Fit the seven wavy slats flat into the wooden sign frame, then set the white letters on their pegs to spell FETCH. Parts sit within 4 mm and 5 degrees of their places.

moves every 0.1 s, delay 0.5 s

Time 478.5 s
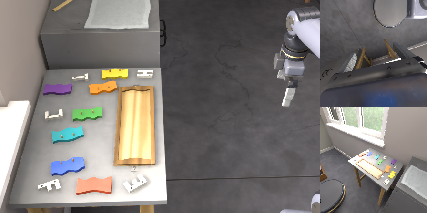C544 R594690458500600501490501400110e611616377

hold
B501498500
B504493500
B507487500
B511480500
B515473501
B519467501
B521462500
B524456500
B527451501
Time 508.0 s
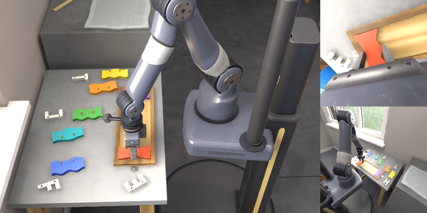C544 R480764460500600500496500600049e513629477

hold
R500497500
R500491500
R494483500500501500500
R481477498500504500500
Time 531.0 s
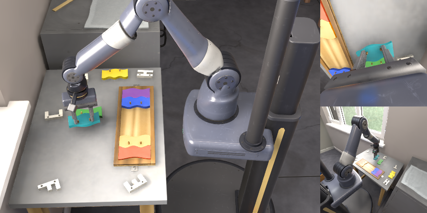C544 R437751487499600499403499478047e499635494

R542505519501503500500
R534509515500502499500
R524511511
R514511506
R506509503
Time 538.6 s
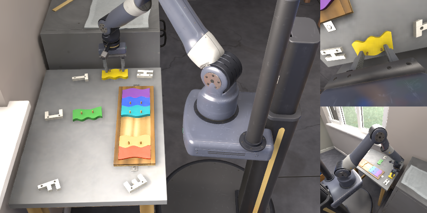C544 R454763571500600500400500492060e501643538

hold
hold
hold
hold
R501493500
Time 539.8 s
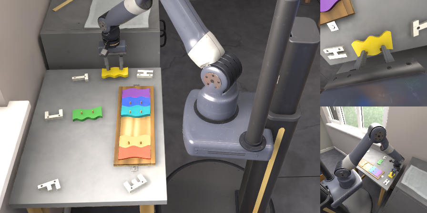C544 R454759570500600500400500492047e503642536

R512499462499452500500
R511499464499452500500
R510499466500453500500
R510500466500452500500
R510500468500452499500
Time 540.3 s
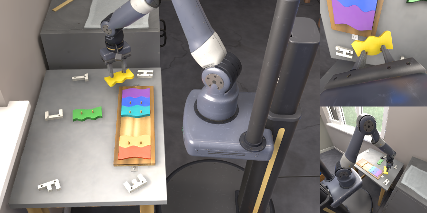C544 R460751549499600501420500440047e511631524

R510499468500452500500
R510499467500452500500
R510499467500452500500
R510500465500452499500
R511499464499453499500
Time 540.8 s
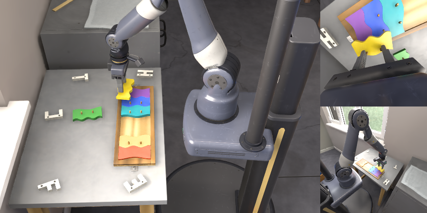C544 R466751530499600501498501400047e515626514

R512499460499453500500
R513500457500454500500
R513502457500462500500
R513505457499471500500
R511509463499484500500
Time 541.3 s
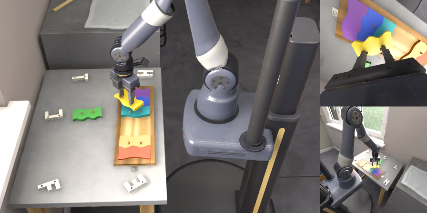C544 R471751511499600501577501437047e519623505

R509512472
R505512484
R502509493
R501505499
hold
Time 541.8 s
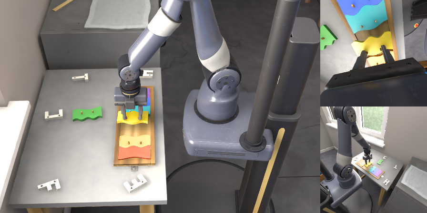C544 R478753488498600500600502502047e522622495

hold
hold
hold
hold
R500500501
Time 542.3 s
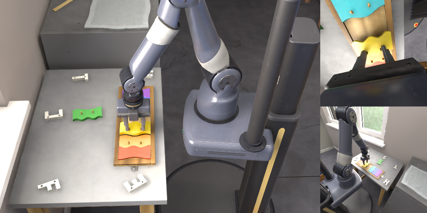C544 R480757481499600500600501503047e518624491

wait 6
R500501502
R499503502
R499506502
R500507501
R501506500
R501505499
R501504499499499500500
R500503499
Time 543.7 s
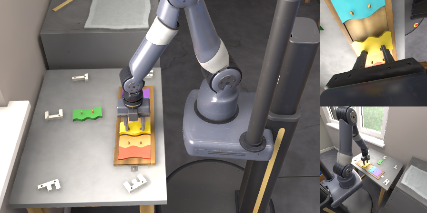C544 R480758482499600500600501503047e517625491

R500501500500500500500
hold
hold
R501500500500500500513
hold
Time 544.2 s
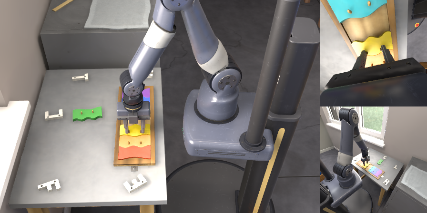C544 R480762481499600499600501504047e514626490

hold
R500500501
R500499501
R500493501
R499487501500502500500
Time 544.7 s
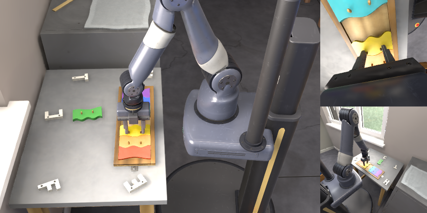C544 R480762481499600499600502504053e514626490

R490483506500508500500
R481483512500517500500
R477488515500531500500
R477494514500542500500
R478497512500546500500
R480498511500547500500
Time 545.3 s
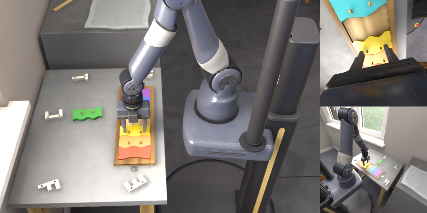C544 R479759481499600500600501503060e516625490

R482499511500547500500
R483500511500547500500
R484500510501547500500
R485500510501546500500
R484499510500547500500
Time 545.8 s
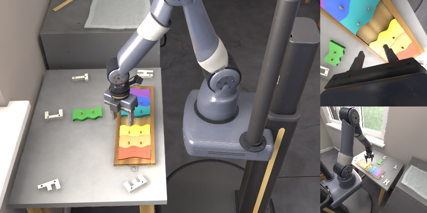C544 R468754488499600500583501445060e515625494

R484499510500547501500
R484500510500547500500
R483500510500547500500
R482500511500547500500
R481500512500546500500
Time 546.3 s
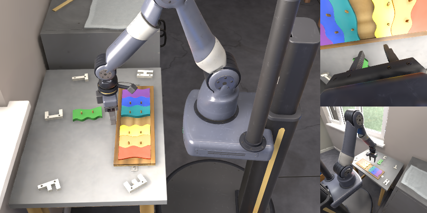C544 R458754494500600501509501400060e509628497

R479501513500545500500
R476501514500542501500
R476502515500527501500
R477502514500513500500
R483503510
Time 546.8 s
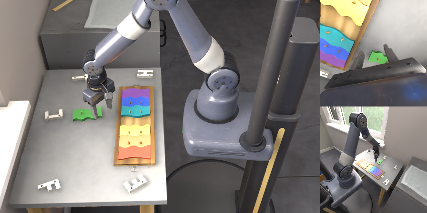C544 R448753499500600500428500430060e504632499

R490504506
hold
R500500501
hold
hold
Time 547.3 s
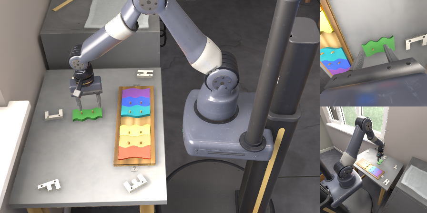C544 R436754506500600499401500484060e496638503

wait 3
R501499500
hold
hold
R501504500
R501509499500500501500
R501512499
R501513500
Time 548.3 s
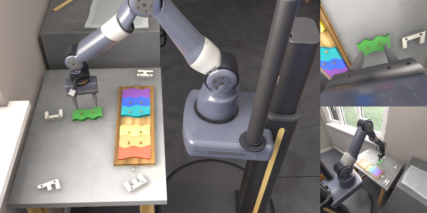C544 R433756508500600499401500484060e494639504

R501511500
R501508500
hold
hold
R501499501500500500477
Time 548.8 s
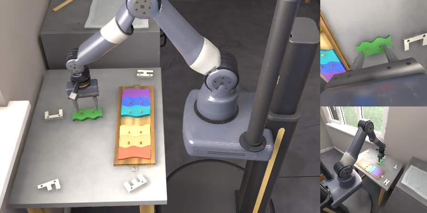C544 R433760507499600499401499484060e492641504

hold
hold
hold
hold
hold
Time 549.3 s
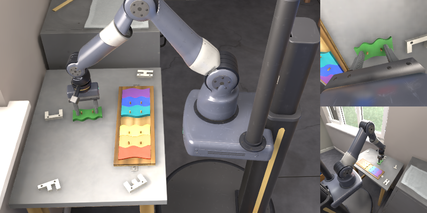C544 R433763507499600499401499484058e490643504

R500493500
R502485500
R512477497
R525473495500501500500
R539477491500503500500
R549486489500505500500
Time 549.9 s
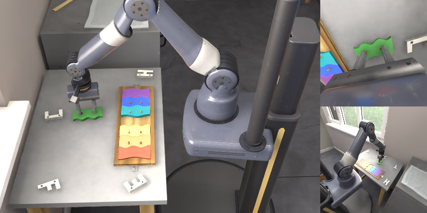C544 R433763508500600500401499484047e490643504

R553494488500506500500
R554498489500506499500
R553501488500506499500
R549504489500504499500
R541509491500502499500
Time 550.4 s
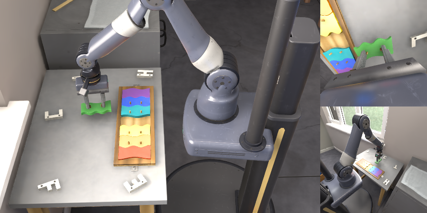C544 R445752504499600500401499487047e502633502

R531512494
R517511497
R508509499
R503506500
hold
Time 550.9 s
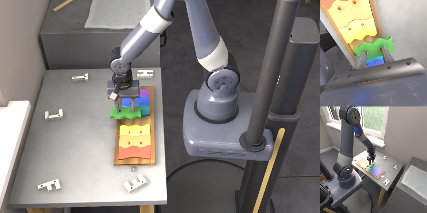C544 R473753498500600500400500496047e518624499

R500499500
hold
hold
hold
hold
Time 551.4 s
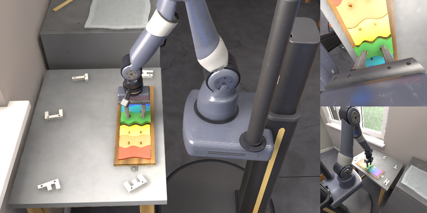C544 R480758497500600500400500497047e518624498

hold
hold
hold
R500500501
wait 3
R500502500
R499505500499500501500
R499507500
R500508500
R501508500
R501507500
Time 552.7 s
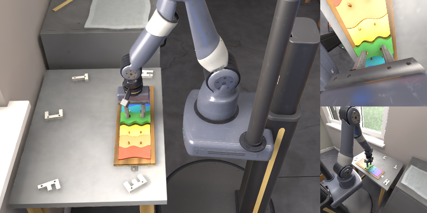C544 R480758497500600500400500497047e518624498

hold
R500502501
hold
hold
R500502501500500500510
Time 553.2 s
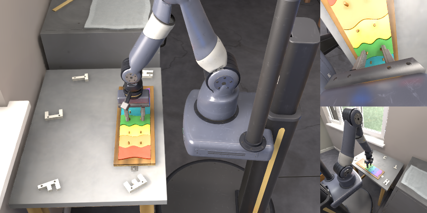C544 R479762497499600499400499497047e513626498

hold
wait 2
R500496500
R500490500
R501484493500499500523
R502481481500498500500
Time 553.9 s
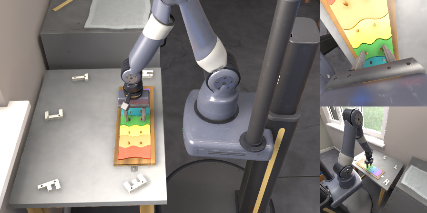C544 R479762497499600499400499497056e512626498

R503483467501495500500
R504489456501491500500
R504495449500487500500
R503498449499485500500
R503499448499483499500
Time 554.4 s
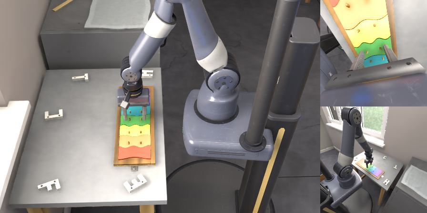C544 R479759496499600499400499496063e516624498

R504500448500482499500
R504501449500482500500
R504501448499483500500
R504501449499486500500
R503503451499489500500
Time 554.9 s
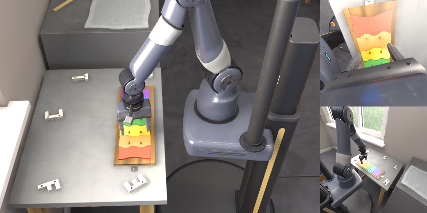C544 R481753472499600500403499477080e522623487

R503505458499493500500
R503507467
R502508477
R501509487
R500506496
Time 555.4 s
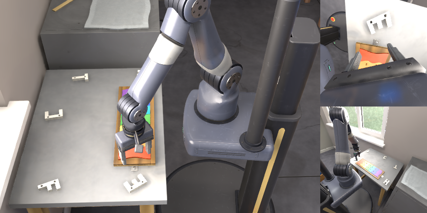C544 R483754443499600501414500448080e522626473

R500502500
hold
hold
hold
hold
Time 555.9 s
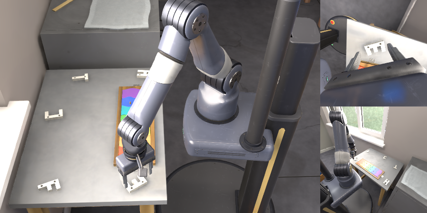C544 R485758426499600500418500443080e520632463

R500505501
R500510502
R499513502
R499514502
R500511501
R501508501
R501504501
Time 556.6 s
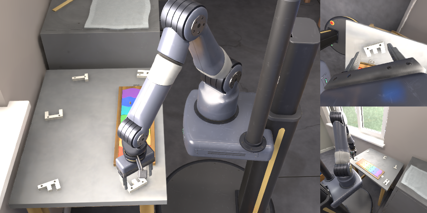C544 R484759426499600500418499443080e519632462

hold
hold
R500499501500499500476
hold
hold
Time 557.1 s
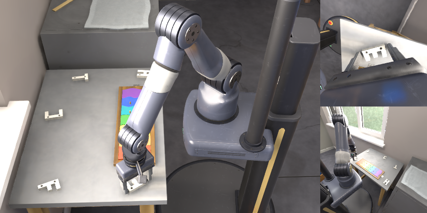C544 R484766427500600500418500443080e515636459

hold
hold
hold
hold
hold
